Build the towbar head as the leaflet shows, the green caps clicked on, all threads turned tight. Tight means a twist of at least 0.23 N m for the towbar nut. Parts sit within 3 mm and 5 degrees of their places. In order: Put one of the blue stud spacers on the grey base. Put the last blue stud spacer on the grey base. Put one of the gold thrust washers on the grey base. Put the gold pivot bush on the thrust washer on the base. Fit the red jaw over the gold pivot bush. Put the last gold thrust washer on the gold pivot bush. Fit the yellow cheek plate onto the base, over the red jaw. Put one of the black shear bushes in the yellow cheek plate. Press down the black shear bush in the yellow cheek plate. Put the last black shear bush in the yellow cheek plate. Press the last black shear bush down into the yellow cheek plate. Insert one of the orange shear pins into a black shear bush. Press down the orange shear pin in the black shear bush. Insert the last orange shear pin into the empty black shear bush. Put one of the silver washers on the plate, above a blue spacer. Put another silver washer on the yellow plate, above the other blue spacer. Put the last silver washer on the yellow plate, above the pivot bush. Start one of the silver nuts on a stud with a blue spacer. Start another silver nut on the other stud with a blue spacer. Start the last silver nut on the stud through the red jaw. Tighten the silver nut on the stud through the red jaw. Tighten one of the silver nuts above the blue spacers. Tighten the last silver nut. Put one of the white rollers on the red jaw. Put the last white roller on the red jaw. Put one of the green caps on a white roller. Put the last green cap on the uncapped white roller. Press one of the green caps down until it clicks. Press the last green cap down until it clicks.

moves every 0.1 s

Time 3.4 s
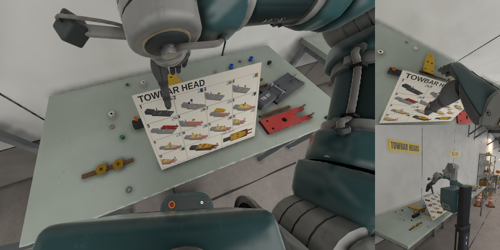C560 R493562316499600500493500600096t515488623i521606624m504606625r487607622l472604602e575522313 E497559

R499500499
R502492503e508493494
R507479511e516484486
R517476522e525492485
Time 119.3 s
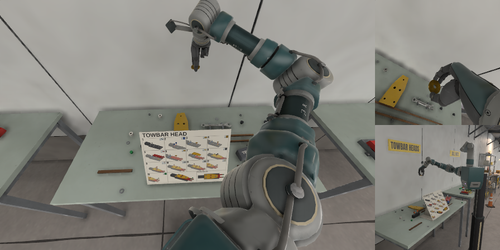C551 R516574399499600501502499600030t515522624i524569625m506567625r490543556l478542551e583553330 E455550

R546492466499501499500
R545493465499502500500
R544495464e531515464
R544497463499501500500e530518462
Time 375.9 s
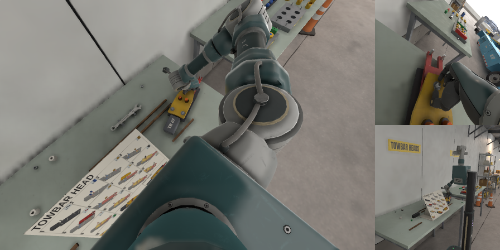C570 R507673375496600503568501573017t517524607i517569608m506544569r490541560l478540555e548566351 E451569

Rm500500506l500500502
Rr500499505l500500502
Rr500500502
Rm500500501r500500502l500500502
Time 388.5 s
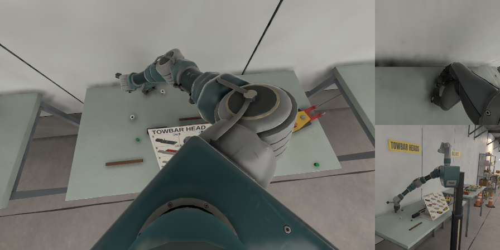C570 R443685382500600500554500584006t517531607i518560608m506544574r490540566l478539560e495591335 E451569

Rt501504498i501496498m500500497r500500497l501501497
Rt501505497i501495497
Rt500504498m500500497r500500497l501500497
Rt500505498i501493497m500500497r500500497l501500498
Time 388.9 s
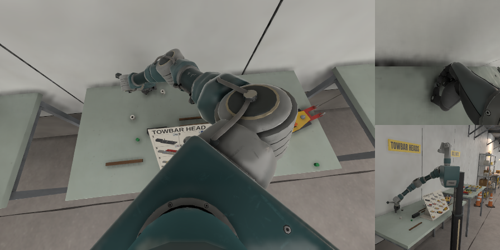C570 R443685382500600500554500584005t518532606i518560607m506544571r490540563l479540557e495591335 E451569

Rm500500497l500500498
Rm500500497r500500497l500500498
Rm500500497l500500498
Rm500500497r500501497l500501498
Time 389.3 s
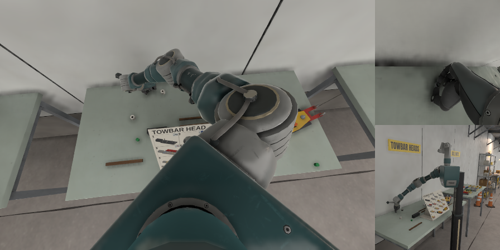C570 R443685382500600500554500584005t518532606i518560608m507544568r490540560l479540554e495591335 E451569

hold
Rm500500497r500501498l500501498
R500499499
R500497499m500501498r500501498l500501498
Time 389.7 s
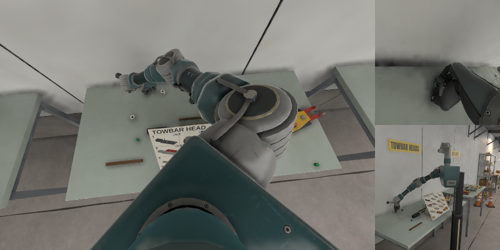C570 R443685382500600499554500584005t518532606i518560608m507544564r490541557l478541552e495591335 E451569

R500494499
R501491499
R501489498
R501484499501501500500
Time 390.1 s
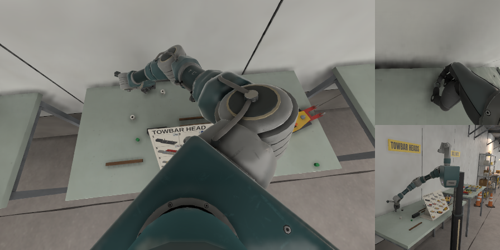C570 R444682382500600500555500584005t518532606i518560608m507545563r490542556l478542551e497589337 E451569

R500477499501504500500
R501465499500509500500
R503455498500513500500
R505448497500516500500
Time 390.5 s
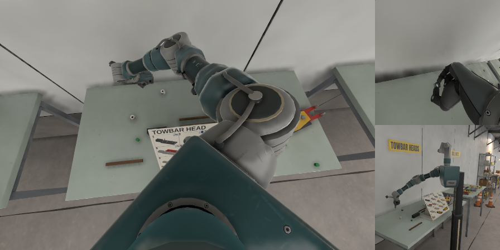C570 R444666382500600500566500575005t518532606i518560608m507545563r490542556l478542551e500582342 E451569

R508447496500517500500
R513448496500517499500
R519451495500516499500
R529459492499516500500
